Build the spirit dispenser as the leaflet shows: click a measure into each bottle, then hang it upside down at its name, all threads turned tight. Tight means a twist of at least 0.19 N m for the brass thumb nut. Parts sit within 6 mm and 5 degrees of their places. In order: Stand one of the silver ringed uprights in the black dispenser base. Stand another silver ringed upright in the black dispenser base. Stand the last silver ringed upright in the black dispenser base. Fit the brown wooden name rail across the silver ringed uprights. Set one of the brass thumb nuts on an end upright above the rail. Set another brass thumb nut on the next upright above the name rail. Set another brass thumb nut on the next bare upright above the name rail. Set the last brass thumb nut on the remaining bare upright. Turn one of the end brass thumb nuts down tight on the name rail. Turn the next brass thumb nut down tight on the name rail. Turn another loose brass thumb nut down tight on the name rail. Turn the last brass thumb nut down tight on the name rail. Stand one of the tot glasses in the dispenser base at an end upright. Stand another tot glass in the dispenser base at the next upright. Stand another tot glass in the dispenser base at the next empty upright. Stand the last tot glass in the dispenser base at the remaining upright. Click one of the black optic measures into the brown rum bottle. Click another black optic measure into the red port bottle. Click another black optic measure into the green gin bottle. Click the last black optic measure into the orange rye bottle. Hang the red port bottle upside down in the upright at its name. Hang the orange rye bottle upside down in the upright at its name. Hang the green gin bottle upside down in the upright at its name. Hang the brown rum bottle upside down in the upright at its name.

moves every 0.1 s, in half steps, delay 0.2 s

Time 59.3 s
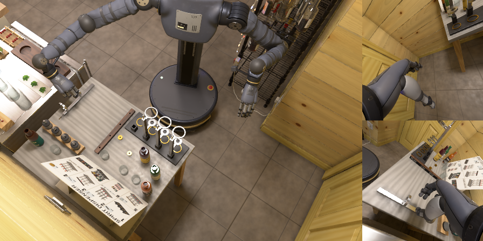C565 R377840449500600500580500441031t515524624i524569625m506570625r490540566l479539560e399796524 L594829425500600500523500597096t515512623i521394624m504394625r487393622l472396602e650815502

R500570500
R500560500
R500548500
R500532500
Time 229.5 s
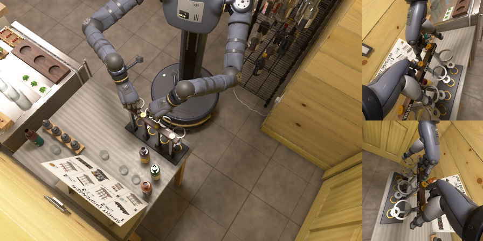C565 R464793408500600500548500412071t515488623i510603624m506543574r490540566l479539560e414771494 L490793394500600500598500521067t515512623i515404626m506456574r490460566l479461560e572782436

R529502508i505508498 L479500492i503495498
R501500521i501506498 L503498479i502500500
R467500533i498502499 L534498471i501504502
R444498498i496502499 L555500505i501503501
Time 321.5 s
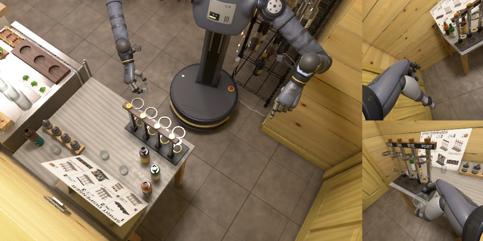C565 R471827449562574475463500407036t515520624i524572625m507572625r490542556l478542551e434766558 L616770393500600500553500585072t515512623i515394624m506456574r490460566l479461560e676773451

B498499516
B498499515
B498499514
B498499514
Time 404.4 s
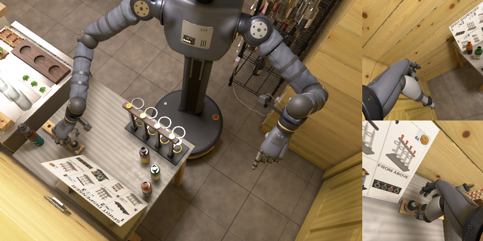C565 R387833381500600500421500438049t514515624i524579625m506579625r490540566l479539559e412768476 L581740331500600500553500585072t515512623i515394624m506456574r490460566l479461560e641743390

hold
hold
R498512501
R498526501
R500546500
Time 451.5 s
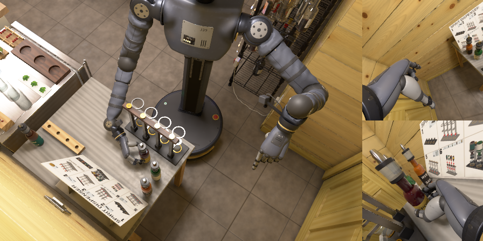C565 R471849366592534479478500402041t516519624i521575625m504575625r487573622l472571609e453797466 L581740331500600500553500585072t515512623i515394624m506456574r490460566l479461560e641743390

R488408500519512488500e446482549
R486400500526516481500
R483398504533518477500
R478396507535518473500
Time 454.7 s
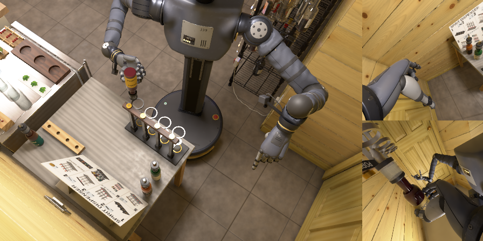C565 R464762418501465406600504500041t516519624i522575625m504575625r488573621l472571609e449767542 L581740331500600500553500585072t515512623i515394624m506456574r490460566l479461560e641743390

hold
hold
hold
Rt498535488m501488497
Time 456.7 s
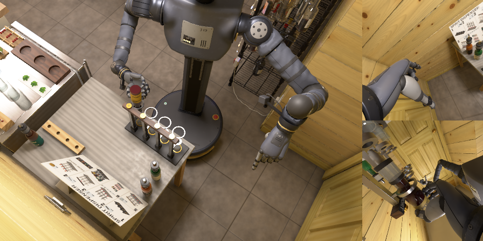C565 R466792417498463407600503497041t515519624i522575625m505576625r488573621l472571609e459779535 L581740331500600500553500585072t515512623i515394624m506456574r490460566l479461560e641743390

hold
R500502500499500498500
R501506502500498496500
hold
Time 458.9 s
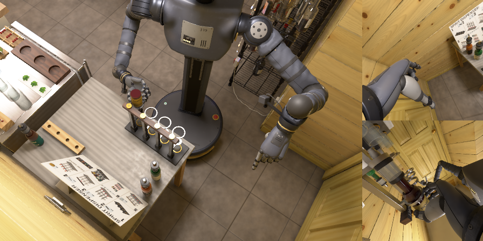C565 R466800417498462407600501497045t516516624i522576625m505577625r488574622l472572609e460783532 L581740331500600500553500585072t515512623i515394624m506456574r490460566l479461560e641743390

Rr500507500l501509500
Rt500495500i499503500m499502500l501506500
Rt500499500l500503500
Rt500501500
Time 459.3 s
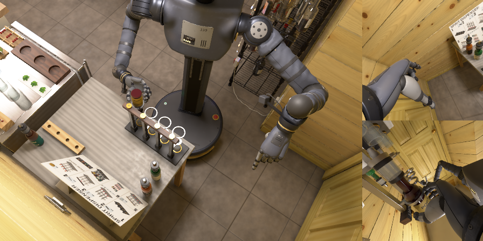C565 R466800417498462407600501497060t515510624i522584625m505584625r488582622l473583609e460783532 L581740331500600500553500585072t515512623i515394624m506456574r490460566l479461560e641743390

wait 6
Li501500500m500500501
Li502500500m499499511r500501505l500500501
Li504500500m498490532r499499524l501502514
Li505499500m498461547r497473550l499490538
Lm498441538r497440549l494458546
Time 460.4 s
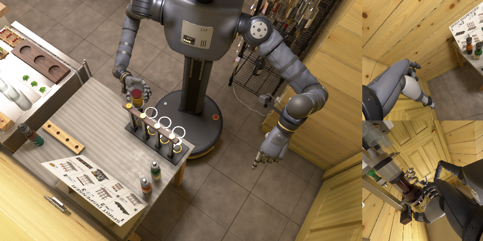C565 R466800417498462407600501497058t515510624i521584625m504583625r488583622l472586609e460783532 L581740331500600500553500585072t515512623i516395624m506456581r490461569l479462561e641743390

Lm500448518r499441530l491438529
Lr500458506l494448506
Lm500490499r500483498l499474495
Lr500492498l501490495
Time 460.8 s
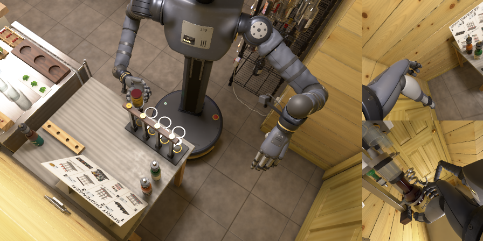C565 R466800417498462407600501497058t515510624i521584625m504583625r488583622l472586609e460783532 L581740331500600500553500585096t515512623i521394624m504399626r487405624l472414609e641743390

R499500506 Ll500494497
R500500514
R500500531
R502498548e530482528
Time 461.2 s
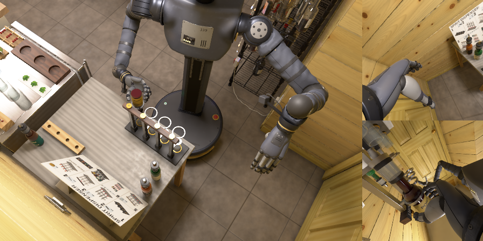C565 R466800418498462407600501497058t515510624i521584625m504583625r488583622l472586609e460782532 L581740331500600500553500585096t515512623i521394624m504394625r488394621l472397603e641743390

R503488553e540480534
R501470547e525472536
R500448531e523470533
R500424514e526474526
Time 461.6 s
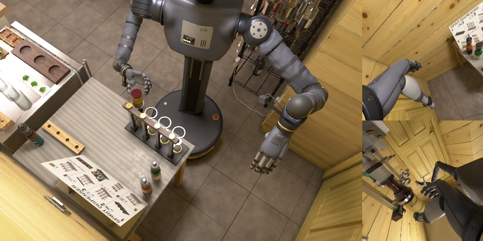C565 R466799428498463407600501497058t515510624i521584625m504583625r488583622l472586609e466778538 L581740332500600500553500585096t515512623i521394624m504394625r488393621l472396602e641743390

R500410504e516472525
R500404500e499468524
R500404500e491466523
R498408501e490470521
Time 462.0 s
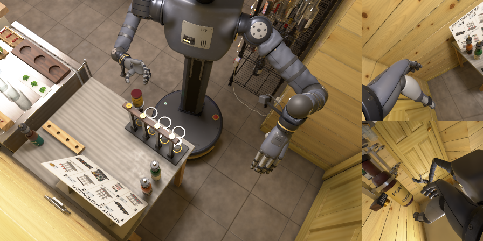C565 R466781431498463407600501497058t515510624i521583625m504583625r488583622l472586609e470772545 L581740331500600500553500585096t515512623i521394624m504394625r488393621l472396602e641743390

R498424501e499482513
R500448500e515498502
R502472499e521508496
R502488499e512508497
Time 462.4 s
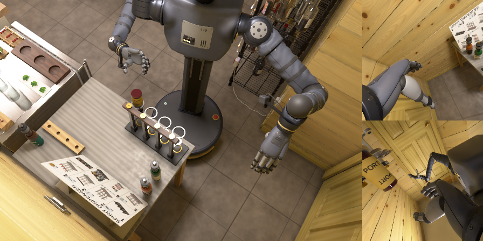C565 R466763431498463407600501497058t515510624i521583625m504583625r488583622l472586609e468765550 L581740332500600500553500585096t515512623i521394624m504394625r488393621l472396602e641743390

hold
R498500501
hold
hold
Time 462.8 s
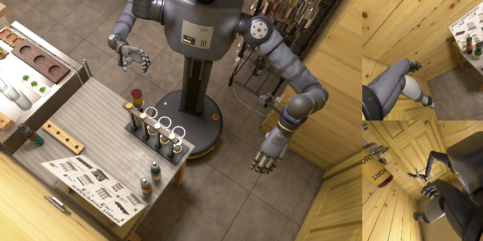C565 R466760431498462407600501497058t515510624i521583625m504583625r488583622l472586609e471766549 L581740331500600500553500585096t515512623i521394624m504394625r488393621l472396602e641743390

hold
R500502500
R496502498499502503500
R493502493499504506500
R490502488500506507500
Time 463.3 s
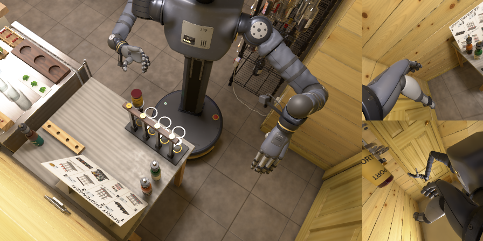C565 R466761431498462407600501497058t515510624i521583625m504583625r488583622l472586609e471766549 L581740331500600500553500585096t515512623i521394624m504394625r488393621l472396602e641743390

R486502485499508510500e485502495
R481502481500510514500e481502496
R477504479499514517500e481504493
R473502477497516518500e481506493
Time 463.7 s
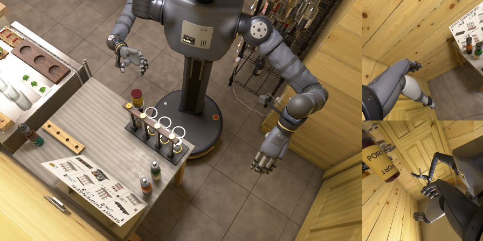C565 R463761428496461408599508492058t515510624i521583625m504583625r488583622l472586609e469767548 L581740331500600500553500585096t515512623i521394624m504394625r488393621l472396602e641743390

R468500473497518521500e477508491
R463500469497520525500e475510487
R458496467497522528500e473508487
R454492468494524532500e470508486
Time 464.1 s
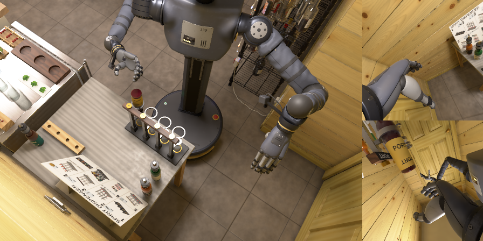C565 R457761422490458410595523479058t515510624i521583625m504583625r488583622l472586609e465769546 L581740331500600500553500585096t515512623i521394624m504394625r488393621l472396602e641743390

R450488466493526533500e469508484
R445480466492530536500e467508481
R441474467490532540500e464506480
R437466469489534542500e460506478
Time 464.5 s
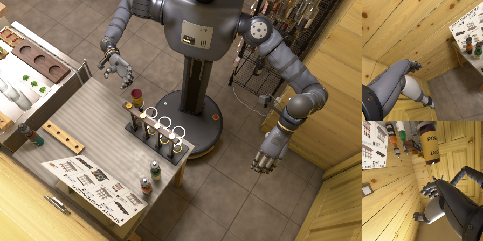C565 R446759415485451414581544460058t515510624i521583625m504583625r488583622l472586609e458771543 L581740331500600500553500585096t515512623i521394624m504394625r488393621l472396602e641743390

R434456471487536544500e459504476
R432444475485538547500e457504473
R429434479482542550500e456502471
R433420484478544552500
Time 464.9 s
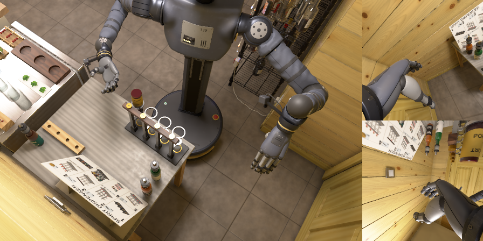C565 R431749408482437424549561438058t515510624i521583625m504583625r488583622l472586609e449772538 L581740331500600500553500585096t515512623i521394624m504394625r488393621l472396602e641743390

R439404489476546556500
R446384494470550562500
R462368496466550566500e439500442
R483366496466544566500e443502432
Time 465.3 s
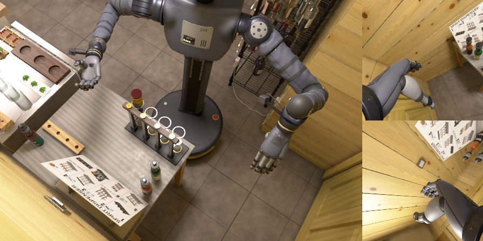C565 R417729405489419442497558419058t515510624i521583625m504583625r488583622l472586609e438772530 L581740331500600500553500585096t515512623i521394624m504394625r488393621l472396602e641743390

R503378498469538563500
R520394494473530555500
R534414483481518548500e455492434
R548436467492506543500e465498430
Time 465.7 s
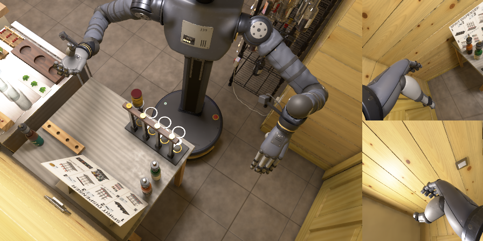C565 R416701405518409464449523417058t515510624i521583625m504583625r488583622l472586609e425772516 L581740331500600500553500585096t515512623i521394624m504394625r488393621l472396602e641743390

R560458452503494538500e471498433
R569474444509486537500e474494433
R573482444511484540500e475490435
R577486449512484542500e476484437
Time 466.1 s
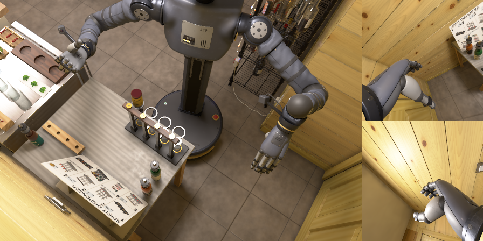C565 R428688397546417468444501417058t515510624i521583625m504583625r488583622l472586609e417771501 L581740331500600500553500585096t515512623i521394624m504394625r488393621l472396602e641743390

R576490452514486544500e476478437
R579490459511486547500e476472440
R573494463511488547500e477464441
R569498468512490549500e476460444
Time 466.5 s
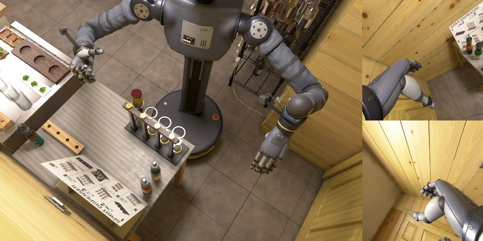C565 R447686386573440468455492411058t515510624i521583625m504583625r488583622l472586609e412768485 L581740331500600500553500585096t515512623i521394624m504394625r488393621l472396602e641743390

R564504471512490552500
R558506475510492553500
R552508481510494553500
R542510485510496553500
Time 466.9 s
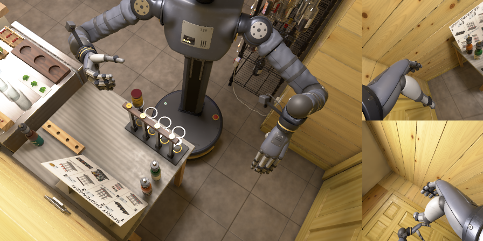C565 R462686379593474472467483407058t515510624i521583625m504583625r488583622l472586609e407760472 L581740331500600500553500585096t515512623i521394624m504394625r488393621l472396602e641743390

R531512490508498554500
R521512492508498554500
R513512494508500554500e489436471
R503510498508502554500e489434479
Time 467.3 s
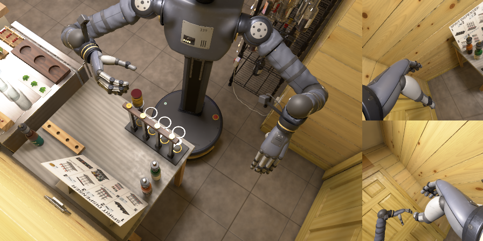C565 R471690376595516474478478405058t515510624i521583625m504583625r488583622l472586609e403748463 L581740331500600500553500585096t515512623i521394624m504394625r488393621l472396602e641743390

R492508503509504551500e490434488
R483506504509504551500e492438488
R475502509508506550500e496438490
R470498512508508547500e496438498
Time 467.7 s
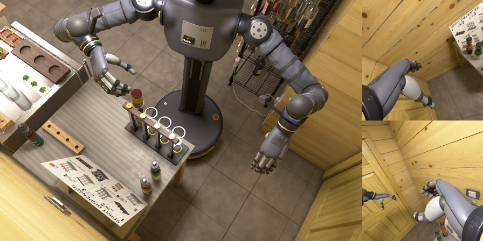C565 R470694376581553475486477404058t515510624i521583625m504583625r488583622l472586609e401734458 L581740331500600500553500585096t515512623i521394624m504394625r488393621l472396602e641743390

R462494515510508546500e498438501 Le500500500
R458490520511508543500e499442506
R456486523511510540500e500446507
R454484525512510537500e501450509
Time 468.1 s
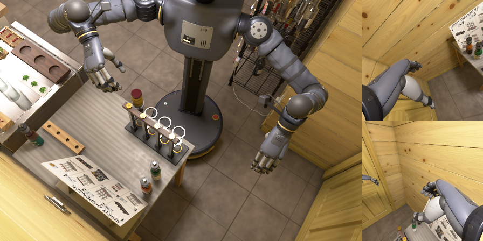C565 R462695379555580477489479403058t515510624i521583625m504583625r488583622l472586609e400720457 L581740331500600500553500585096t515512623i521394624m504394625r488393621l472396602e641743390

R455480522512508533500e503448512
R457476518510504527500e505452511
R460472516510500522500e506454510
R464472514510498520500e506458510
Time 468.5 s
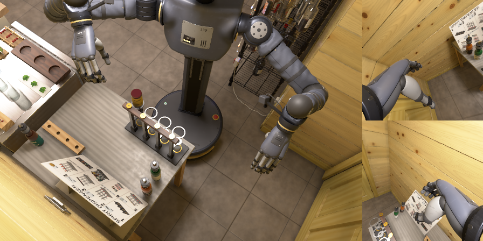C565 R451691384530593481487484402058t515510624i521583625m504583625r488583622l472586609e400708459 L581740331500600500553500585096t515512623i521394624m504394625r488393621l472396602e641743390

R464472514509496518500e508460512
R466472514508496516500e507462515
R469470518508498512500e507466515
R468470520508498512500e507468515
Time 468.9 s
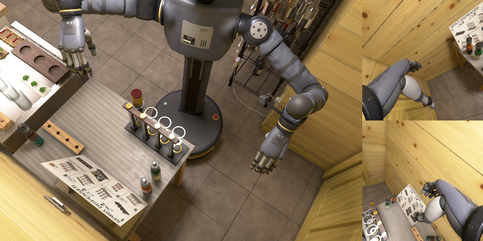C565 R442685387516598489491490401058t515510624i521583625m504583625r488583622l472586609e402699462 L581740331500600500553500585096t515512623i521394624m504394625r488393621l472396602e641743390

R470472519506496510500e508470516
R472474520505496508500e507472519
R473476522505498508500e506476517
R475476521504500507500e507478515
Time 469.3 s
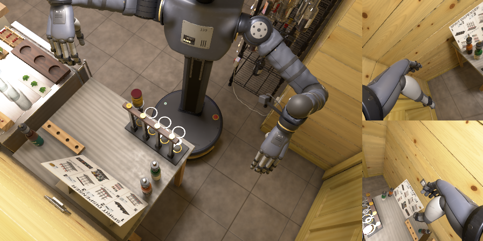C565 R434679392509599494494495400058t515510624i521583625m504583625r488583622l472586609e403691465 L581740331500600500553500585096t515512623i521394624m504394625r488393621l472396602e641743390

R477478519504500507500e507480515
R481480519503498505500e506482513
R485482517503498505500e505486511
R485486517e505488511
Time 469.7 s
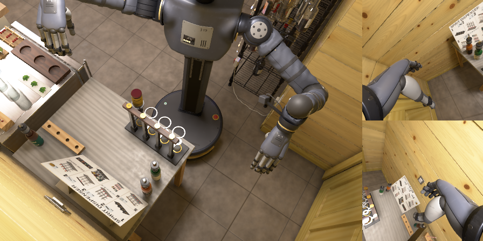C565 R429674396503600498495498400058t515510624i521583625m504583625r488583622l472586609e405686469 L581740331500600500553500585096t515512623i521394624m504394625r488393621l472396602e641743390

R485488514502500503500e505490511
R489488512e503490508
R494490509501498502500e502492506
R494494506
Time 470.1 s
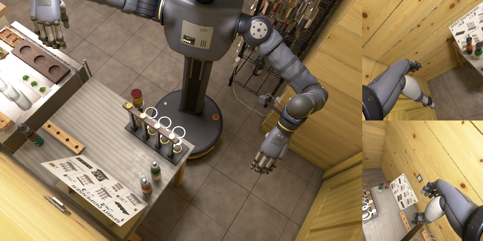C565 R425671400501600500495500400058t515510624i521583625m504583625r488583622l472586609e406684471 L581740331500600500553500585096t515512623i521394624m504394625r488393621l472396602e641743390

R496498505
hold
hold
R501514497 L486506497502500503500t500498500i500505501m500503500r500503500l500502501
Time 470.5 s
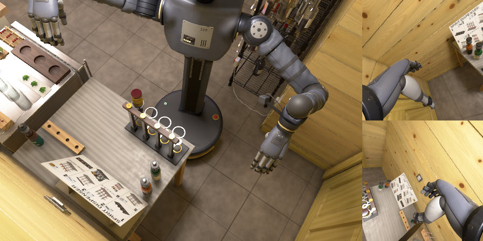C565 R424670401500600500496500400058t515510624i521583625m504583625r488583622l472586609e406683472 L581740331500600500553500585096t515512623i521394624m504394625r488393621l472396602e641743390

R502534496 L469516496505498511500t500490501i500516501m500511500r500512500l500508504
R500560493498500501500 L446528489510498520500t500486501i500516501m500513500r500513500l500510505
R499580491496498500500 L427536485512498526500t500485501i500513500m500512500r500512500l500511504
R499594491494496499500 L415544485515496531500t500487500m500512500r500512500l500507502
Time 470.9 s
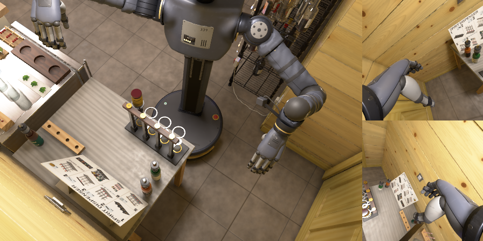C565 R425675400500600500496500400058t515510624i521583625m504583625r488583622l472586609e405685473 L576743331494600503553501585089t515506624i521405625m504400625r488401621l472403606e640744389

R500598496494494499500 L412546485516496533500t500494500i500506500m500510500r500506500l500504501
R501600502e485554547 L412546485517496534500t500495500m500505500r500505500l500503500
R503598508 L412546485517496534500t500496500m501500500r500503500
R502592511502502499500 L414548484517496534500t500485499i500507500m500502500l500502500
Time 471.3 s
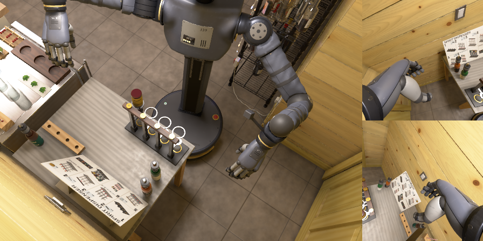C565 R425696399500600496500496400058t515510624i521583625m504583625r488583622l472586609e400698480 L556752328471595514550503586063t515492624i521415625m504415625r488413621l472412609e631754386

R498586508507506500500 L412548485516496533500t500496500i500503500m500502500
R496566505507506500500 L412548485516496533500t500502500i500499500
R497542502 L412550485517496534500
R498520501 L412550485517496534500
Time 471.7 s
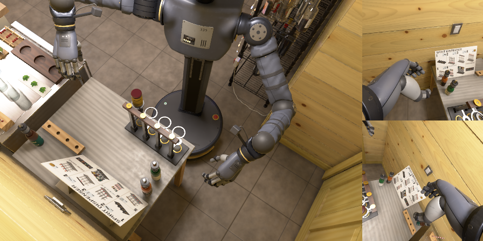C565 R425716401500600499497499400058t515510624i521583625m504583625r488583622l472586609e398707489 L535762325447581525547503588051t515484624i521420625m504416625r488416621l472414609e619765386

L412548485516496533500t500502500
L410548486518496531500
L410548486519496533500
L413548487518496531500
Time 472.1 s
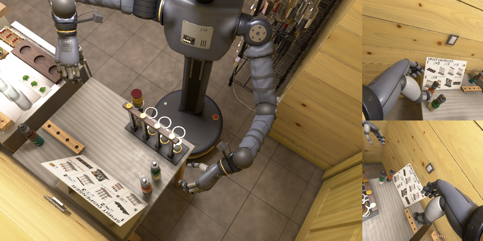C565 R424720401500600500496500400058t515510624i521583625m504583625r488583622l472586609e398710490 L515772321428561534544503590058t515489624i521417625m504417625r488416621l472414609e604775388

L420546487515498528500
L439534489511498521500e449502502
L461520494506498513500e478496495
L485508498503498505500
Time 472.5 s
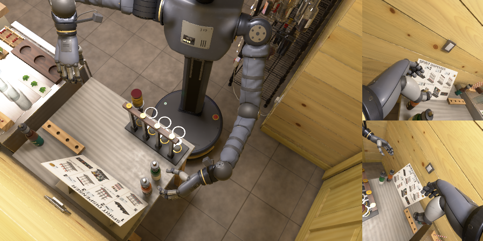C565 R424720401500600500496500400058t515510624i521583625m504583625r488583622l472586609e398710490 L496782319416538539543500590058t515489624i521417625m504417625r488416621l472414609e587780390

hold
hold
hold
L500502500
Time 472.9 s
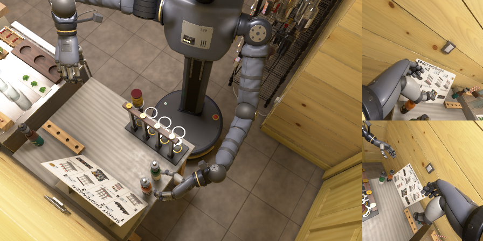C565 R424720401500600500496500400058t515510624i521583625m504583625r488583622l472586609e398710490 L492783318415534539542500591058t515489624i521417625m504417625r488416621l472414609e584779389

R500506500 L500506500
R500514500e500510500 L500514500e500512500
R501524502e502522499 L500522500e502524499
R500532500e501532497 L500530500e502534499
R500540500e501538497 L500538500e500538500
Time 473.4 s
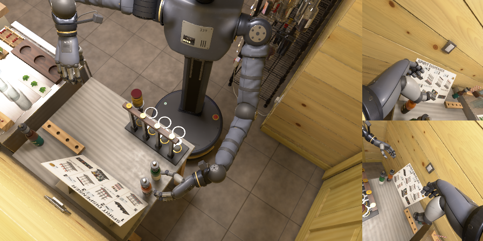C565 R424721401500600500496500400058t515510624i521583625m504583625r488583622l472586609e398711491 L492785318415534539542500591058t515489624i521417625m504417625r488416621l472414609e584780389

R500548500e500542500 L500548500e498542501
R500548500500502500500e501542502 L500550500e498542501
R500544500e500540500 L500546500e498542501
R503540501e500540500 L500540500e498540501
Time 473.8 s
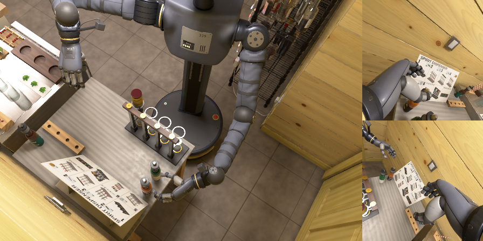C565 R424730401500600500496500400058t515510624i521583625m504583625r488583622l472586609e398719491 L492794318415534539542500591058t515489624i521417625m504417625r488416621l472414609e584788389

R501538502e501538497 L500536500e500540500
R500538500e501540497 L500536500e502540499
R500540500e501540497 L501540502e502542499
R500542500e500540500 L500542500e500542500
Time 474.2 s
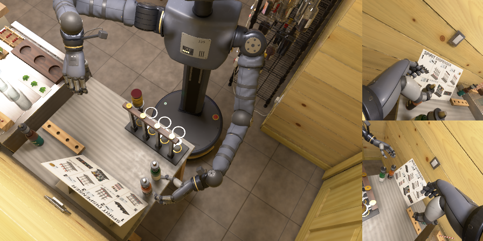C565 R424740401500600500496500400058t515510624i521583625m504583625r488583622l472586609e398728491 L492803318415534539542500591058t515489624i521417625m504417625r488416621l472414609e584798390

R500542500e500542500 L502544499e498542501
R500540500e499540498 L500540500e500540500
R500540500e499540498 L500540500e500540500
R501538502e499538498 L500538500e500540500
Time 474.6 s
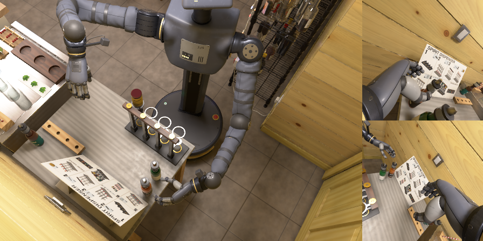C565 R424749401500600500496500400058t515510624i521583625m504583625r488583622l472586609e398738491 L492813318415534539542500591058t515489624i521417625m504417625r488416621l472414609e584807389

R501540502e500538500 L501538502e500540500
R500538500e499538498 L501536502e500538500
R500538500e499538498 L500538500e500538500
R500538500e499538498 L500538500e500538500
